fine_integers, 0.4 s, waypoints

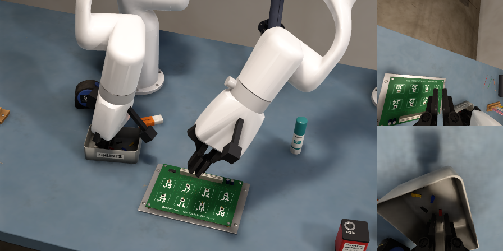R 323 -371 32, -9 -21 -97, 93 -36 0, 12. L 500 -153 157, 29 -49 -82, -1 -86 51, 7. Camera 1351 -143 996, -75 -3 -66, -8 100 4
32326,-37058,3178,24780,16937,-2873,1235,50016,-15310,15726,25746,883,3926,738

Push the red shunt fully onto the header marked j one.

32330,-37039,3078,24766,16940,-2822,630,50023,-15316,15726,25742,884,3926,868
